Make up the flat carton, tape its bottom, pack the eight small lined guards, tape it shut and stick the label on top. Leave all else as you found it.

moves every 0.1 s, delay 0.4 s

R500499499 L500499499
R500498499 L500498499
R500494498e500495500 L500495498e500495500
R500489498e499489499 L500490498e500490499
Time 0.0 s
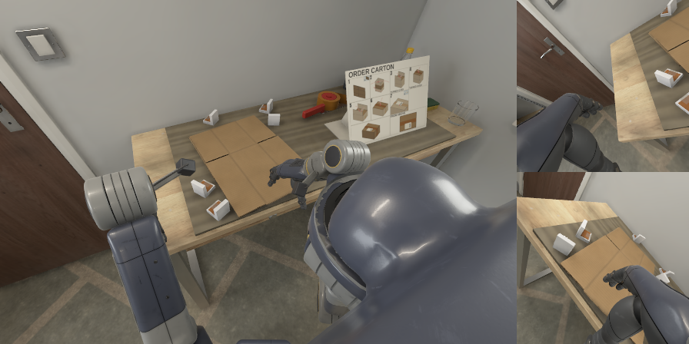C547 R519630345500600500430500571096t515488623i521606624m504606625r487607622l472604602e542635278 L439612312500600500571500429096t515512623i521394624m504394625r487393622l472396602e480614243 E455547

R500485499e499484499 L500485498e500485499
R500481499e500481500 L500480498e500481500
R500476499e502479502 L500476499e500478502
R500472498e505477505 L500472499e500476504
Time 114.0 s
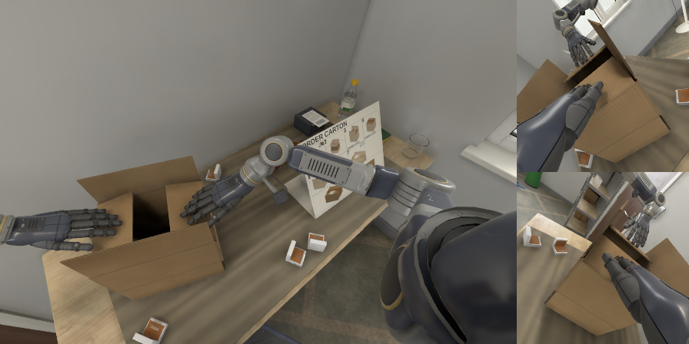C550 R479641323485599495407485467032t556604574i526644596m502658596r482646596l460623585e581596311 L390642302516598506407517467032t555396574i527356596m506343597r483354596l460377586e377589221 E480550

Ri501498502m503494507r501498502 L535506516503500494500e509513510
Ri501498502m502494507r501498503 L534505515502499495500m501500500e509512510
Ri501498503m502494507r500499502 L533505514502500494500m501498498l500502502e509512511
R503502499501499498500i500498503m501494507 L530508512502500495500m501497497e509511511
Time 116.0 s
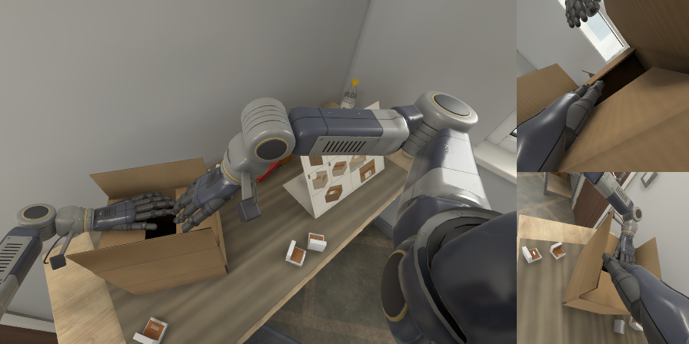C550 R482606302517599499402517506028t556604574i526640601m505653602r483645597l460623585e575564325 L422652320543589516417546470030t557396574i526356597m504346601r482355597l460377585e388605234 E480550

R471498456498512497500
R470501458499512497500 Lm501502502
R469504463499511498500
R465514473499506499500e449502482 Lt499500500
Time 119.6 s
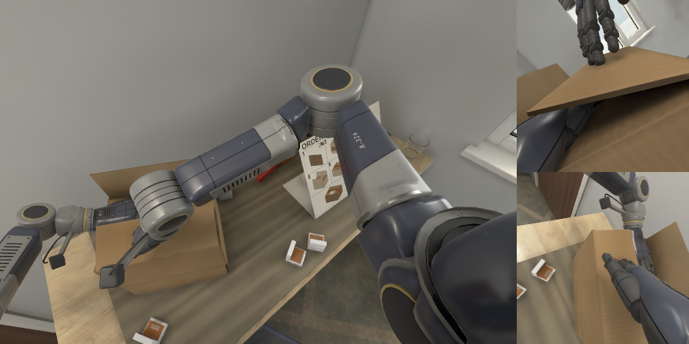C550 R454625291524596489412526539029t556604574i526640601m507656599r484646596l460623585e529555329 L421651320543589515416546470029t554396575i526356597m506347602r482355597l460377585e388605234 E480550

Rm497493507r500498503 L452492483499500503500m499499499e491483504
Rr500499502 L452492483499500504500t501500500e492482507
R504504500m498493507r500499501 L456487484498499504500t502500499e491480506
Rm498494507 L465481486496498506500
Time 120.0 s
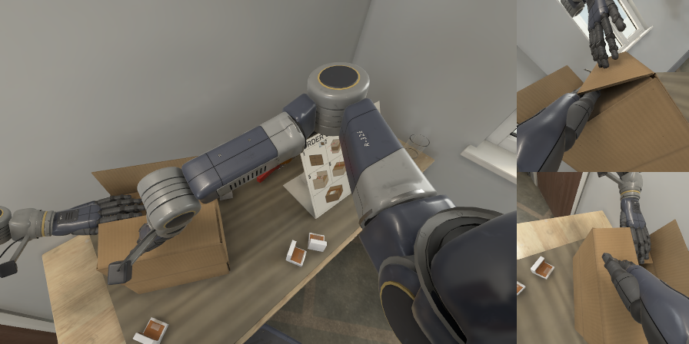C550 R455625292524596489412527540029t556604574i526640601m504655600r482644598l460623585e532554329 L405646314542590515416544469028t554395574i526356597m506348603r482355597l460377585e384599231 E480550

R504505500m498493508r500501499 L476473491495496510500
R504506500r500499500 L488464495494494513500
R504507500m499493507r500500499 L495459497493493514500e489473481
R504507500 L497457497492492514500e490469484
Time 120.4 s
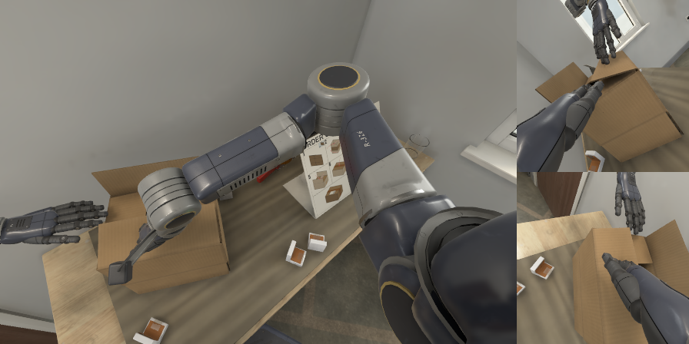C550 R455625292524596489412526540028t556604574i526640601m503654601r482644599l460623585e532554329 L382641306536592514414539467029t555396575i526356597m505347602r482355597l460377585e380592232 E480550

R504507500 L497458497492492514500e491467490
R503507500m499493508 L497458498493492514500e493467494
R503507499 L499460501493492514500e495465499
R504507499m499492508r501501500 L503463505492492514500
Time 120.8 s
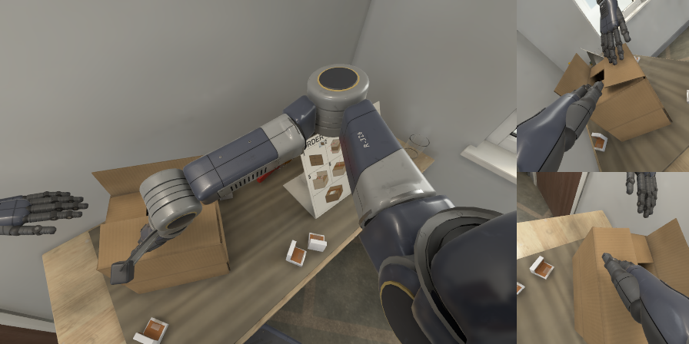C550 R455626292524596489412526540028t556604574i526640601m503654601r482643599l460623585e532555330 L375628304520598508412521458030t555396574i526356597m505347602r482355597l460377585e375582225 E480550

R504507499m499492508 L513471514492492513500
R504507499m500492508 L526479526491491512500
R504508499 L534487534490490512500e507471540
R504508499 L537492535491490512500e511472546
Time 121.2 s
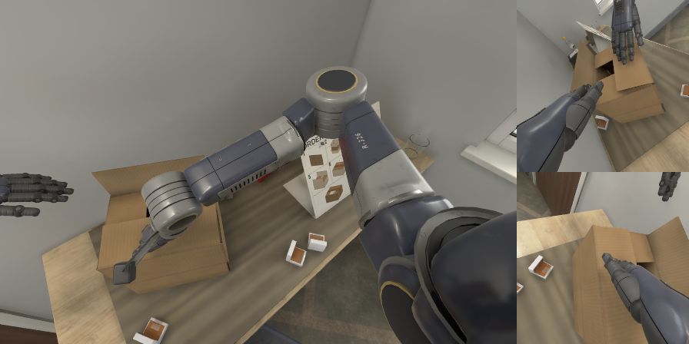C550 R455628293524596489412526540028t556604574i526640601m503654601r482644597l460623585e532556330 L373609304495600496417494445030t555396574i526356597m505347602r482355597l460377585e372567221 E480550

R504507499m500492509r500500499 L535502527493492509500e511485538
L532518514497496504500e506501522
R503503497m498492509r499500500 L524523497500500500500
L513515481503503497500
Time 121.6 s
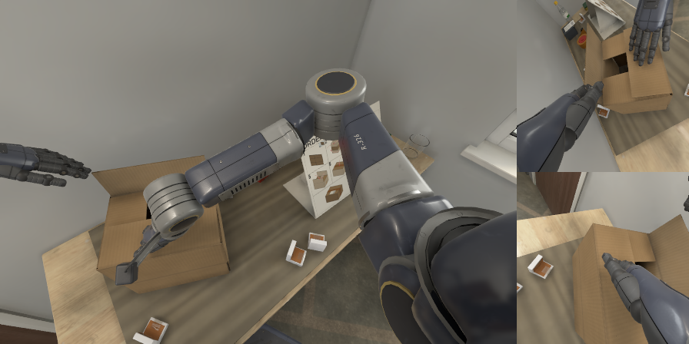C550 R455629293524596489412526540028t556604574i526640601m504654601r483645597l460623585e532557330 L381601313480596482427473437030t555396574i526356597m505347602r482355597l460377585e373553233 E480550

Rm498493508r500500501 L504511473506506494500
Rm497493507 L500516472508510492500
L498522475508512490500m504502502
Rm496496504 L497527478507513489500m505503504e498533472
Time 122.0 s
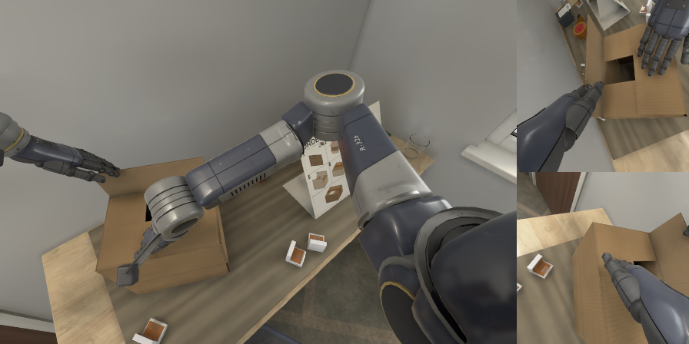C551 R455630292524597489412526540028t556604574i526640601m505654602r482645597l460623585e531558329 L394607318474593474433464435030t555396574i526356597m503346601r482355597l460377585e375551241 E480550

Rm495494505 L496531482507513489500e501533478
Rm494495505 L496534485506513489500m506504505e504536485
Rm494495504 L496537488505514489500m507505507e506534493
Rm494496504 L496538492505513489500m507506507
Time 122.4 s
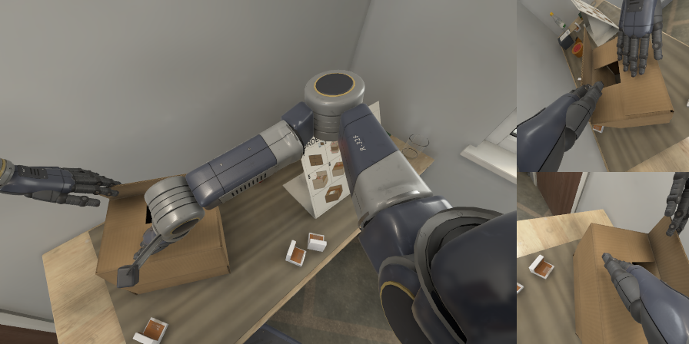C550 R455630292523597489412526540027t556604574i526641601m507651604r482645598l460623585e532558330 L394614309485598489422481441031t555396574i526356597m499344598r482355597l460377585e372562227 E480550

Rm493496504 L496536495504511491500m508506508
R504505501 L496533498502510493500m509507509
R506499499499502497500 L494519500501507496500m509508509
R511487496500502498500m493496504 L490498503500504499500m508509510
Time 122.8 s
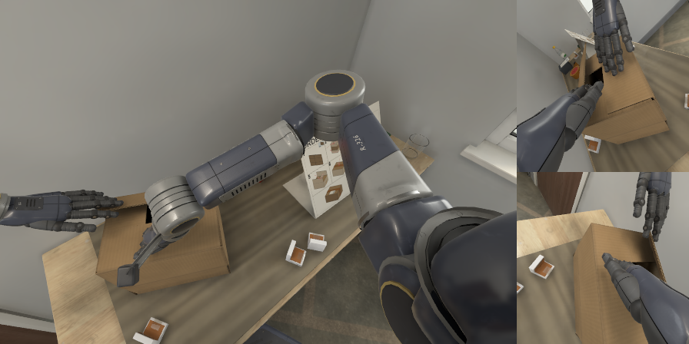C550 R455630292524597489412526539027t556604574i526641601m507651604r482645598l460623585e532558330 L393628304502600502411503455032t555396574i526356597m500342596r482355597l460377585e373577219 E480550

R516473492500501500500 L485477505m505510511e495483513
R520462488500501501500i500499500 L481461507500501501500e493475515
R521455486501501502500i501503496 L479454507m502508509e493472517
R521454486502500503500m502502499 L479451508m501505506e495471519
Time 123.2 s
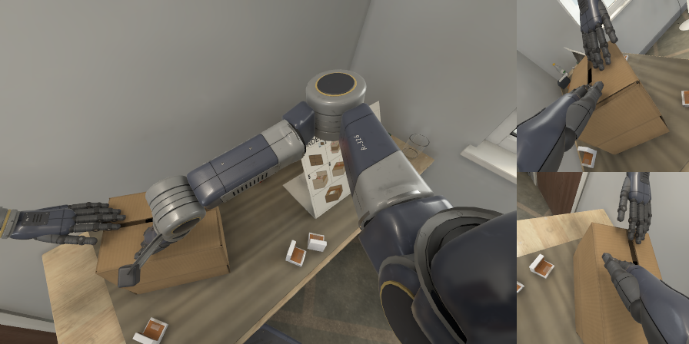C550 R456629292524597489412526540027t556604574i526641601m503652603r482645598l460623585e532558330 L391638304514599505408515465031t555396574i526356597m507344598r482355597l460377585e376586221 E480550

R516465489m505504496 L484461506m501504504e497476516
R509483494500500500500 L494481503m495496496
Ri500503496m503502497 L499495501m494493493
Ri500499500
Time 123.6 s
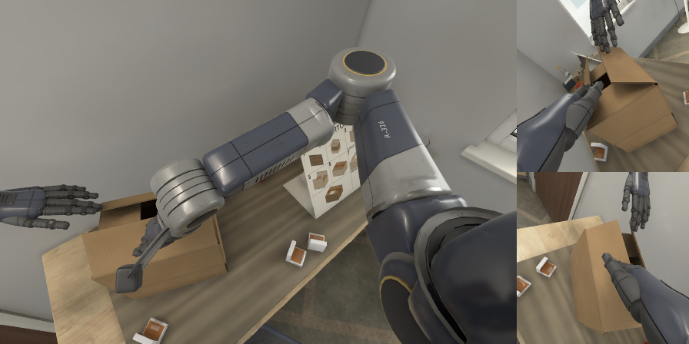C550 R463614288520597490412523541025t556604574i526639603m499649607r482645598l460623585e539549329 L383624306514599505407515466027t555396574i526356597m510351607r482355597l460377585e374578226 E480550

Ri500503496 Lm498497496
R501498499 L502497499m499498497
R502491499e500491500 L503491499e500492503
R502482499e501481500 L502482499m499498497e501483503
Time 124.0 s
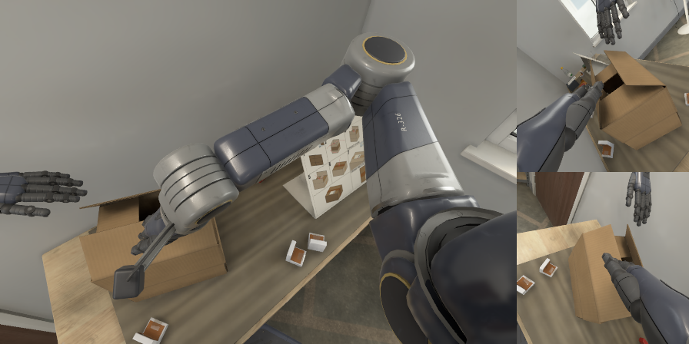C550 R467605286519598492411520541028t556604574i527641601m504653603r482645598l460623585e542544329 L379614308513599505407514466028t555396574i526356597m507350606r482355597l460377585e373572230 E480550

R502477499i500499500e501477500 L502476499e500477503
R502476499i500503496e501478500 L502475499e500477503
R501476499e500479500 L501476499e500478503
R501481499e500481500 L501481499e501480503
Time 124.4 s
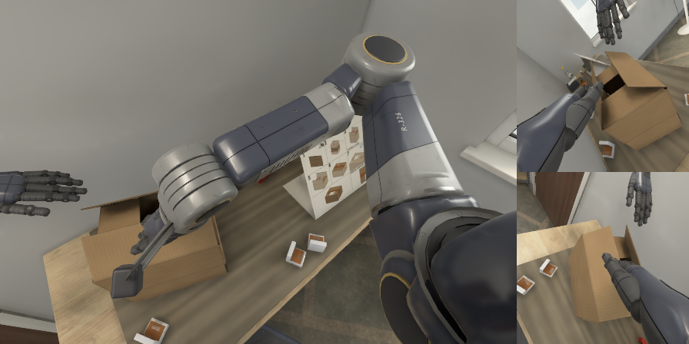C550 R467605285519598491411521541028t556604574i526641601m504653602r482645598l460623585e542544329 L379614308513599505407514466029t555396574i526356597m505348604r482355597l460377585e373571229 E480550

R501489499e500488500 L502489499e501487503
hold
R502500499i500499500
Ri501503496
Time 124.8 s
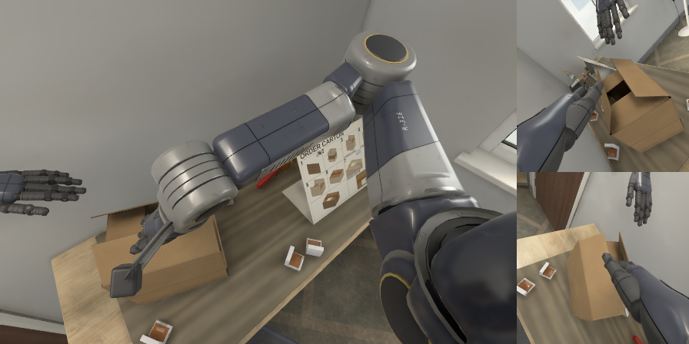C550 R467604285519598492411521541028t556604574i526640601m504653602r482645598l460623585e542543329 L379613308513599505407514466028t555396574i526356597m504349606r482355597l460377585e373571230 E480550

hold
hold
B501498500
Ri500499500 B504493500
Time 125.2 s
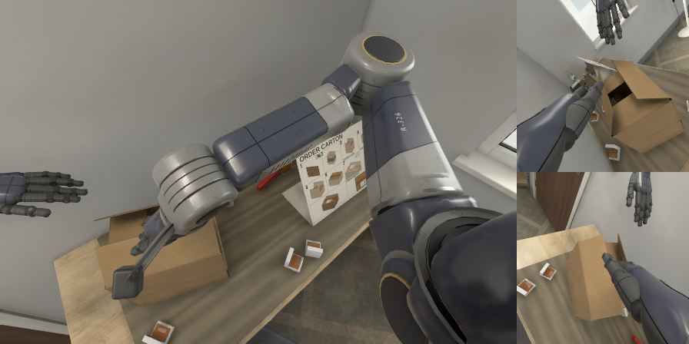C550 R467605285519598491411521541027t556604574i526639602m504653602r482645598l460623585e542544329 L379614308513599505407514466028t555396574i526356597m504349606r482355597l460377585e373572230 E480550

Ri500503497 L502499500 B507485500
B511476499
B514468499
Ri500500499 B517461498
Ri500500499 B520455498
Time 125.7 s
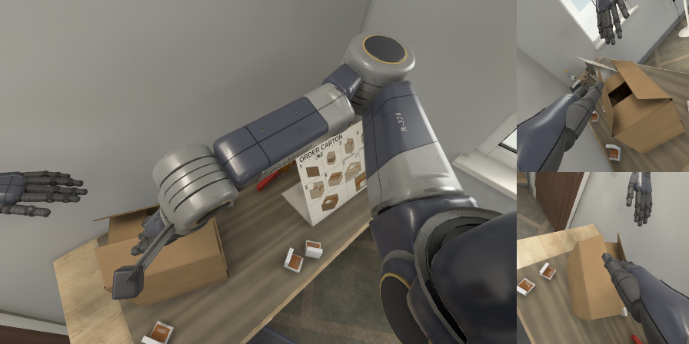C550 R467605286519598492411521541028t556604574i527640601m504653602r482645598l460623585e543544330 L379614309513599505407514466028t555396574i526356597m504349606r482355597l460377585e374572230 E480550

Ri500500499 B523450498
Ri500503496 B525445499
B526442499
B527439498
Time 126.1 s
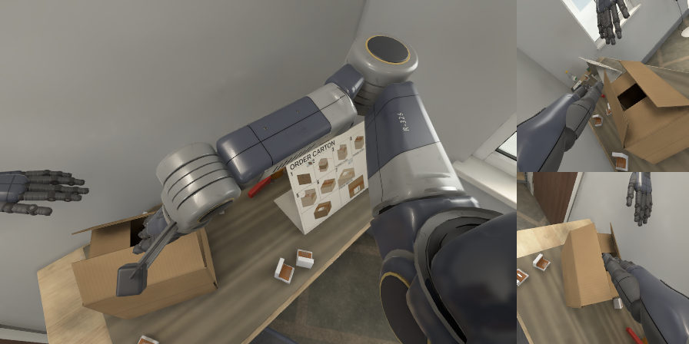C550 R467605286519598491411521541029t556604574i527642599m504653602r482645598l460623585e544544329 L380614309513599505407514466028t555396574i526356597m504349606r482355597l460377585e374572231 E480550

B528437497
B529437498
B529438498
B528439498
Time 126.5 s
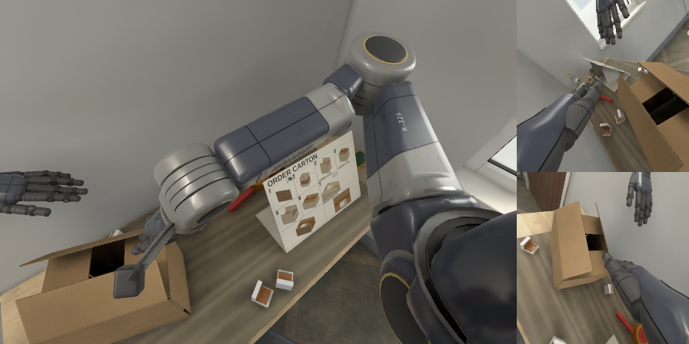C550 R467605286519598491411521541028t556604574i526640601m504653602r482645598l460623585e543544329 L379614309513599505407514466028t555396574i526356597m504349606r482355597l460377585e374572230 E480550

B526442498
B524446499
B522451499
B520456498
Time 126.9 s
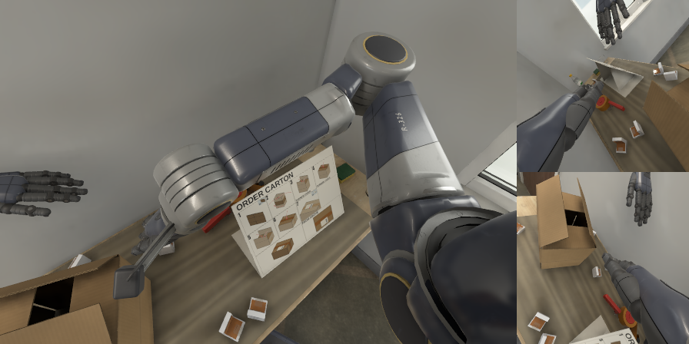C550 R467605285519598491411521541028t556604574i526640601m504653602r482645598l460623585e541544328 L379614308513599505407514466028t555396574i526356597m504349606r482355597l460377585e373572229 E480550

B517462498
B514470499
B510478500
B506485500
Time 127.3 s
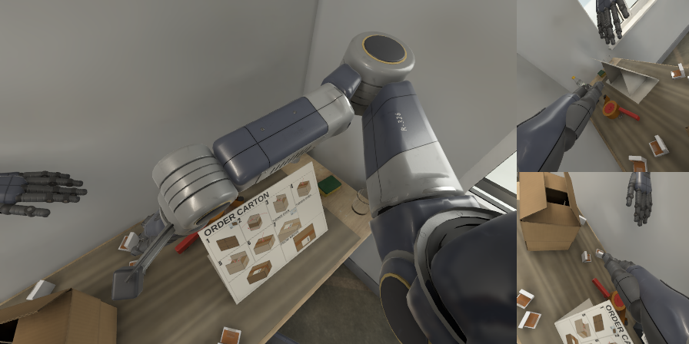C551 R466605285519598491411521541028t556604574i526640601m504653602r482645598l460623585e541544328 L379614308513599505407514466028t555396574i526356597m504349606r482355597l460377585e373572229 E480550

B503493500
hold
hold
hold
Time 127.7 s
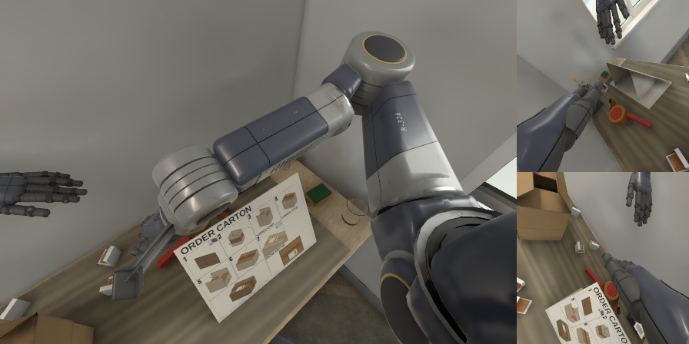C551 R466605285519598491411521541028t556604574i526640601m504653602r482645598l460623585e540544327 L379614308513599505407514466028t555396574i526356597m504349606r482355597l460377585e372572228 E480550

hold
hold
hold
hold
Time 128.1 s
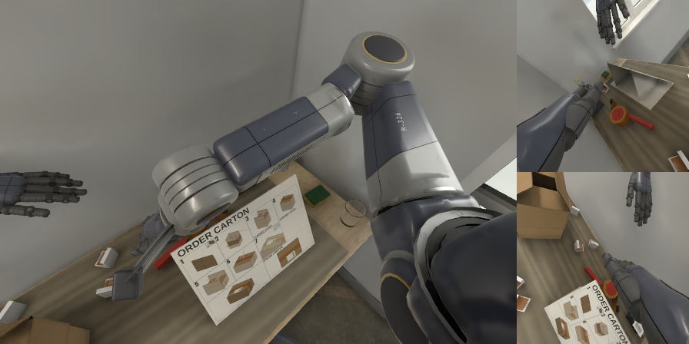C550 R467605285519598492411521541028t556604574i526640601m504653602r482645598l460623585e542544329 L379614308513599505407514466028t555396574i526356597m504349606r482355597l460377585e373572229 E480550

hold
hold
Lm500499498
Lt507505503i500503504m500499499
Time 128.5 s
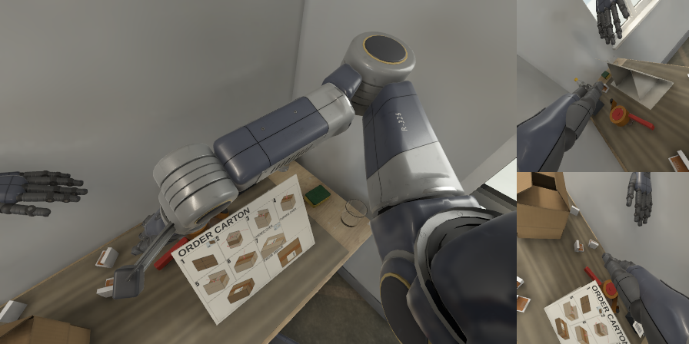C550 R467605285519598491411521541028t556604574i526640601m504653602r482645598l460623585e542544328 L379614308513599505407514466028t555396574i526356597m504349606r482355597l460377585e373572229 E480550

Lt522527516i498510510m500508506r501504504l500500501
Lt518556535i496525521m500524515r503513512l502502503
Lt488581544i495532522m500537516r504528520l506508510
Lt442589533m500534510r504524516l510515514
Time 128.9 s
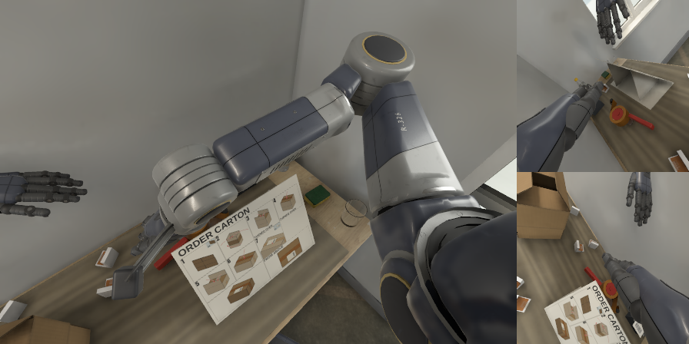C550 R467605285519598491411521541028t556604574i526640601m504653602r482645598l460623585e542544329 L379614308513599505407514466028t555396574i526356597m504350606r482355597l460377585e373572230 E480550

Li499515507r503521510
Lt468531500r502513505l504507505
Lt487511497i500502501l502504503
Lr500503501l502503502
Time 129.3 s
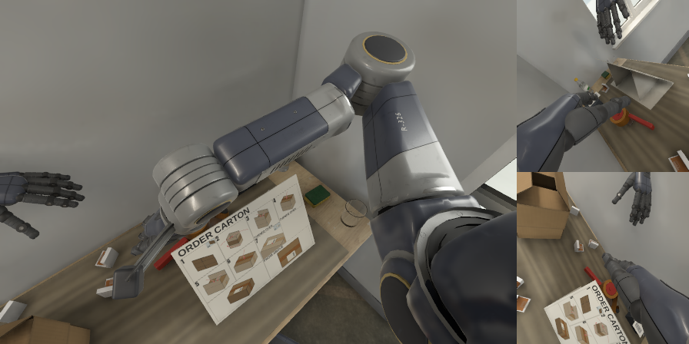C550 R467605285519598491411521541028t556604574i526640601m504653602r482645598l460623585e542544329 L379614308513599505407514466049t577435600i523374613m504368620r484364606l462379587e373572229 E480550

hold
hold
L507508500498492500500t499499500i500502500m500502499r500502500l500502501
L513517501497485499500t499497501i500503501m500504499r500504500l500503502
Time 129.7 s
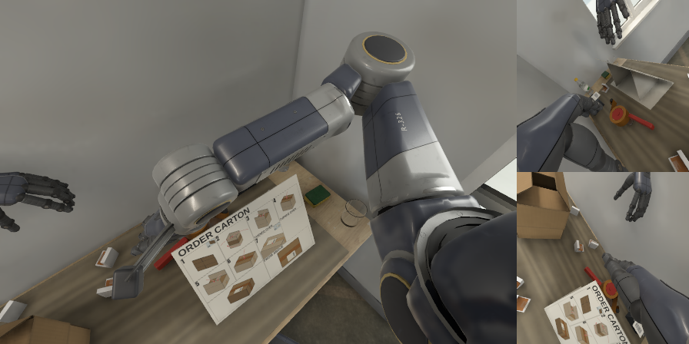C550 R467605285519598491411521541028t556604574i526640601m504653602r482645598l460623585e542544329 L379614308513599505407514466096t520510624i521394624m504394626r488392621l470393600e373572230 E480550

L515520501497482499500t500491503i500505502m500504500
L515519501496482499500t500496501i500501500m500503500r500503500
L514519501496482499500t500495501i500499499m500501500r500502500l500502501e502510485
L514520502497482499500t500500499i500501499m500503500r500503500e502509486
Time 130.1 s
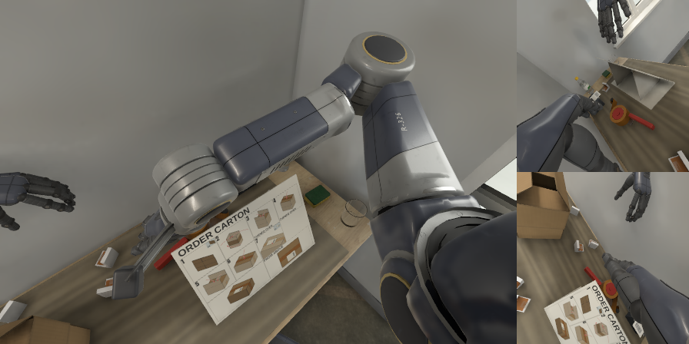C550 R467605285519598491411521541028t556604574i526640601m504653602r482645598l460623585e542544329 L379615309513599505408514464096t516512623i521394624m504394626r488393621l472395602e373573228 E480550

L515520502497482499500t500496501i500502501l500502501e502508487
L515520501496482499500t500488502i500507502m500505501r500504500l500503501
L514519501496482499500t500498500i500502500m500501500
L514519501497483499500t500490500i500506500m500503500r500504500l500503501
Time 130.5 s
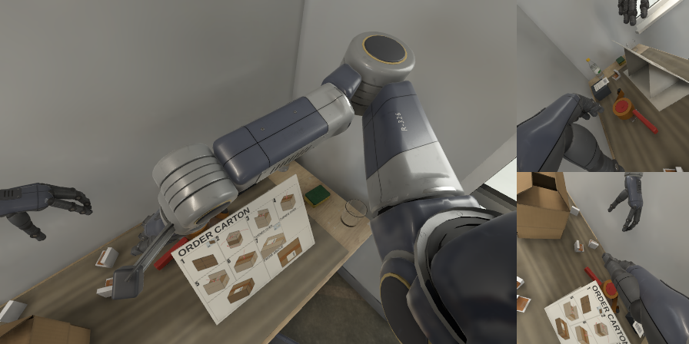C550 R467605285519598491411521541028t556604574i526640601m504653602r482645598l460623585e542544329 L386625310514599502423512437091t515505625i521400626m504399625r488398621l472399604e374579221 E480550

L514519501497483499500t500504498i500499498r500502500
L514520502497482499500t500499500i499500500r500503500l500502502e501502494
L514520502497482499500t500486500i500508501m500507500
L514519501496482499500t500501500i500501500m500501500r500504500l501503502
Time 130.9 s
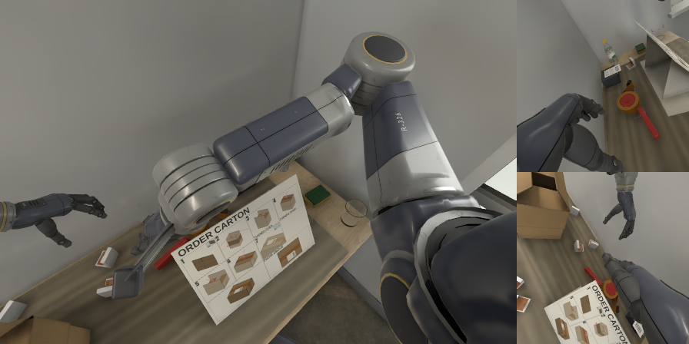C550 R467605285519598491411521541028t556604574i526640601m504653602r482645598l460623585e542544329 L391634311515599500443509418078t515497626i521405627m504403626r488402621l472402605e375582215 E480550

L515519501496482499500t500493500i500505500m500502500
L514520502496482499500t500507499i500497499m500502500r500503500l501500500
L514520502496482499500i500501499r500502500l500501501
L514520501496482499500t500500499r500503500l500503501
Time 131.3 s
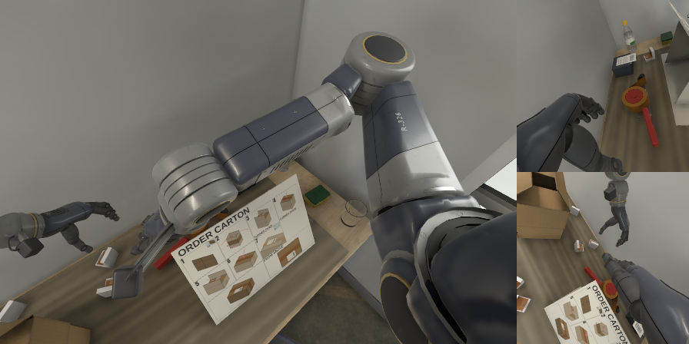C550 R467605285519598491411521541028t556604574i526640601m504653602r482645598l460623585e542544329 L397643312517598499467505406072t515494626i521407626m504406625r488406621l472404607e376583212 E480550

L515520501497482499500t501482498i500509500m500505499
L515520501497482499500t500498500i500504500m500504500r500504500l500503501
L514519501496482499500t500496500i500506500m500505500
L513519501496482499500t499506500i500501500r500504500l499501500
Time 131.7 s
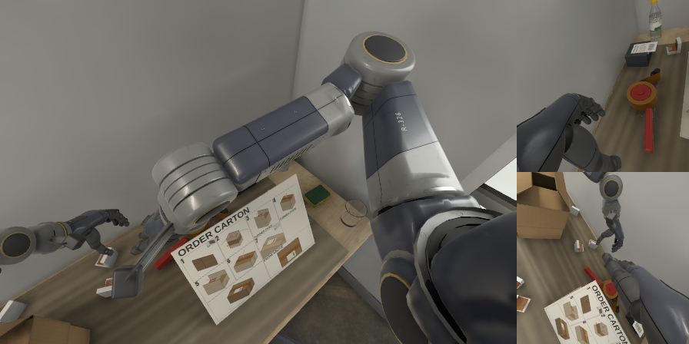C550 R466605285519598491411521541028t556604574i526640601m504653602r482645598l460623585e542544329 L402652313519598497494499400070t515494625i521409626m504409625r488409621l473407608e375583213 E480550

L514519502496481499500e515529508
L514520502496481499500t500501500i500501500m500503500r500503500l500504500
L513520502496482500500t500495500i500503500m500501500
L514520501496482500500t500497500m500503500r500503500l500503500
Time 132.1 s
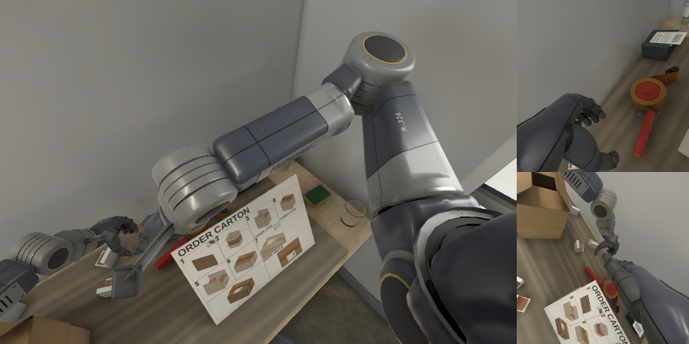C550 R466605285519598491411521541028t556604574i526640601m504653602r482645598l460623585e542544329 L408661313522597498521493402057t516487625i521415625m504414625r488413621l473411609e378591216 E480550

L514520501496482499500t500494500i500503500l500502500
L514520501496482499500t501486498i500508499m500506499r500504500l500504500
L513520501496482499500t500498500i500502500m500501500l500503500
L513519501497484499500t499504500m500501500e518516513
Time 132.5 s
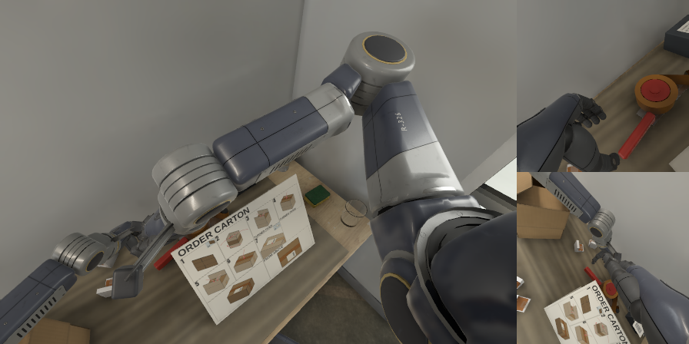C550 R466605285519598491411521541028t556604574i526640601m504653602r482645598l460623585e542544329 L413669314524597498544487411057t515489625i521417625m504417625r488416621l472414609e386604219 E480550

L509512500498490500500
Lm500501500
Lt500501500
hold
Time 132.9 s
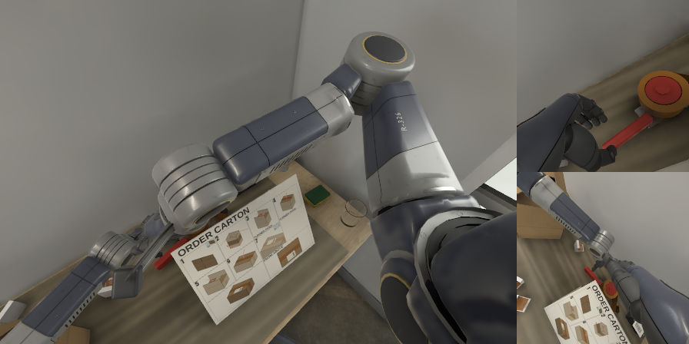C550 R466605285519598491411521541028t556604574i526640601m504653602r482645598l460623585e542544329 L420679315527596499568480430040t516478624i521424625m504422625r488421621l472419609e395615223 E480550

hold
Le489489508
Le479478515
Le477473519
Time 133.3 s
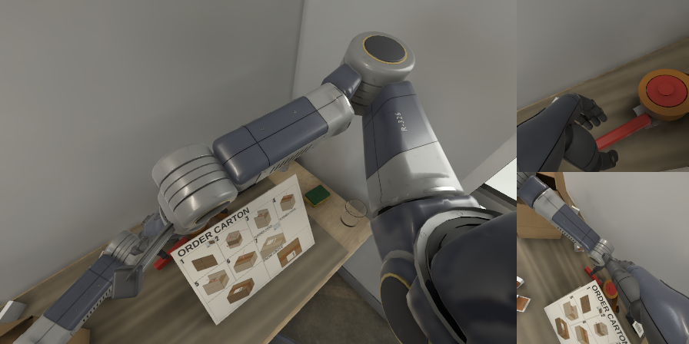C550 R466605285519598491411521541028t556604574i526640601m504653602r482645598l460623585e541544329 L422682315527596500575479437048t515484624i521422625m504421625r488421621l472419609e398617225 E480550

Le480472521
Le483471522
Le486471523
Le490477519
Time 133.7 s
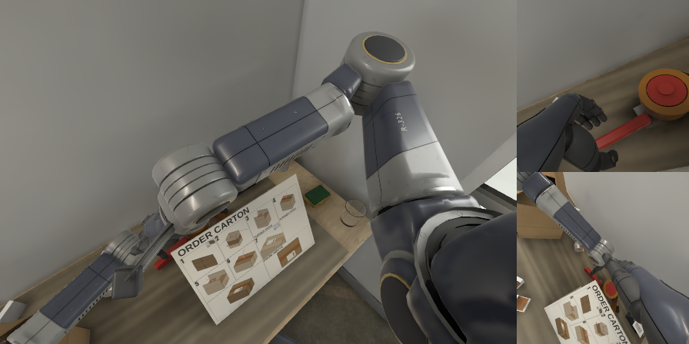C550 R466605285519598491411521541028t556604574i526640601m504653602r482645598l460623585e541544329 L422682315527596500574479436048t515484624i521422625m504422625r488421621l472419609e393612229 E480550

hold
hold
hold
L501517500
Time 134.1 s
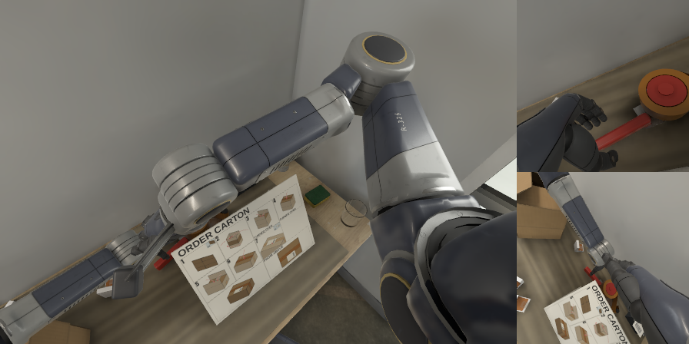C550 R466605285519598491411521541028t556604574i526640601m504653602r482645598l460623585e542544329 L422683315527596500574479436048t515484624i521422625m504422625r488421621l472419609e386600237 E480550

L502534500500499500500e512516505
L503533499e512515505
L501523499e509511503
L501518499e508509502
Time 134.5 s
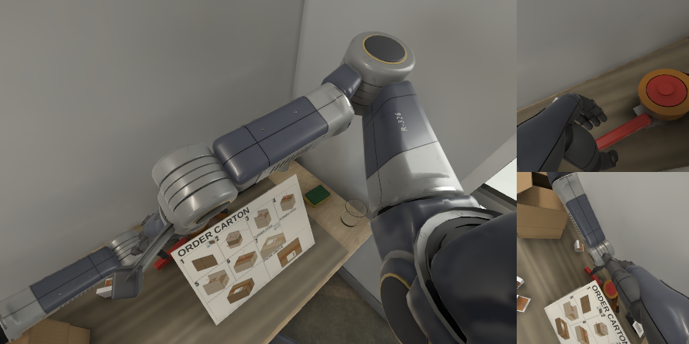C550 R466605285519598491411521541028t556604574i526640601m504653602r482645598l460623585e542544329 L422682315527596500574479436048t515484624i521422625m504422625r488421621l472419609e385597240 E480550

L501515499e507507503
L501509499
hold
hold
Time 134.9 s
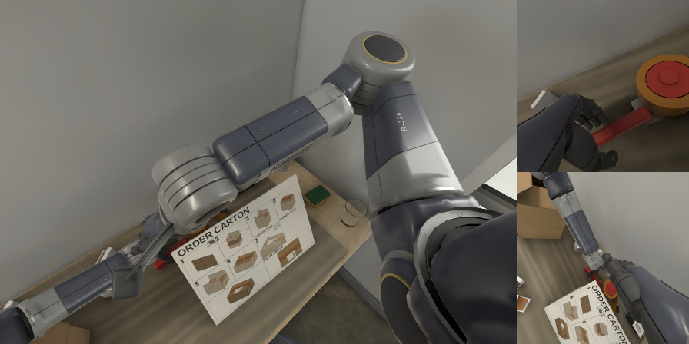C550 R466605285519598491411521541028t556604574i526640601m504653602r482645598l460623585e542544329 L422694315527596500575479437048t515484624i521422625m504422625r488421621l472419609e389603241 E480550

Lt500496500i500504500m500504500r500504500l500504500
Lt500495500i500505500m500505500r500505500l500505500
Li500505500r500505500l500505500
Lt500496500i500505500m500505500r500505500l500505500
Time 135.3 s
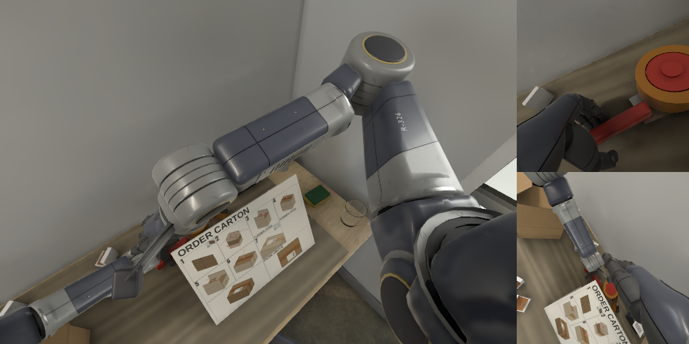C550 R466605285519598491411521541028t556604574i526640601m504653602r482645598l460623585e542544329 L422700315527596500575479437048t515484624i521422625m504422625r488421621l472419609e391605242 E480550

Lt500496500i500505500m500504500r500505500l500505500
Lt500496500i500505500m500504500r500505500l500505500
Lt500496500i500506500m500504500r500505500l500505500
Lt500496500i500506500m500505500r500505500l500505500
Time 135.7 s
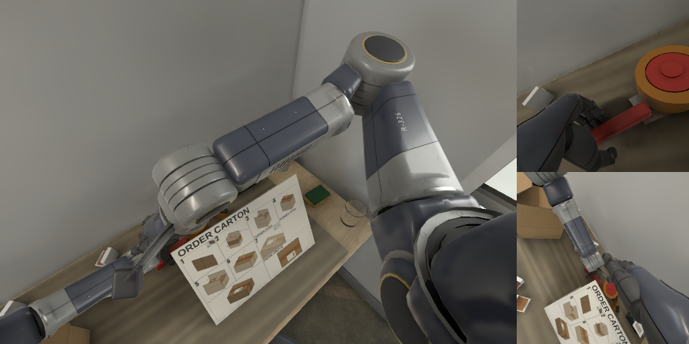C550 R466605285519598491411521541028t556604574i526640601m504653602r482645598l460623585e542544329 L422700315527596500575479437038t515480624i521427625m504427625r488426621l472424609e391605241 E480550

Lt500496500i500506500m500505500r500505500l500505500
Lt500496500i500500499m500505500r500505500l500505500
Lt500496500m500505500r500505500l501505500
Lt500501500i500498500m500502500r500505500l501506500
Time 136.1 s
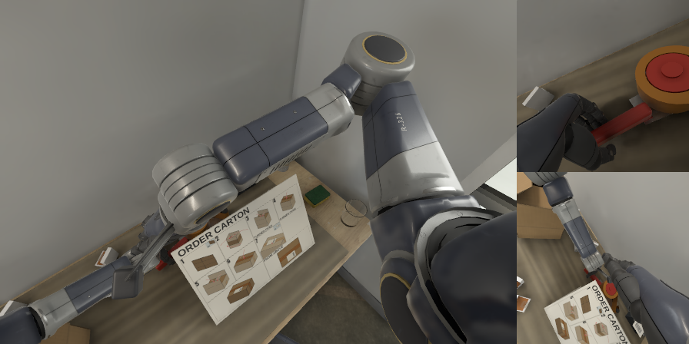C550 R466605285519598491411521541028t556604574i526640601m504653602r482645598l460623585e542544329 L422700315527596500575479437028t515475624i521433626m504432625r488433621l472431609e391605241 E480550

Lt501483495i500510498m500503498r500502499l500503500
Lt504466486i499520494m500507496r500504498
Lt506455476i499525490m500511495r500506498
Lt506457477i499523490
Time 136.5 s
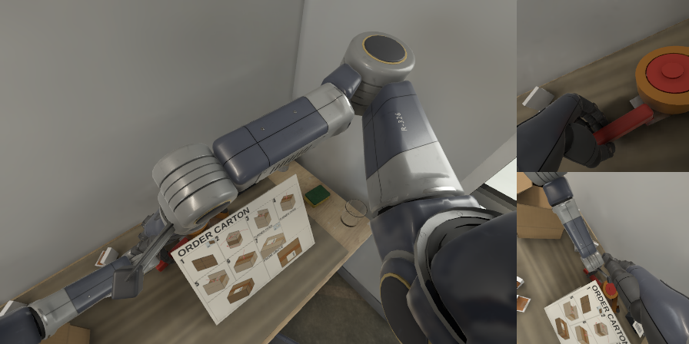C550 R466605285519598491411521541028t556604574i526640601m504653602r482645598l460623585e542544329 L422700315527596500575479437022t515473625i521435625m504437626r488438622l472438609e391605241 E480550

Li500524490m501512495r501507498l500501500
hold
Lr501507497
L499500500500500500500m500512495
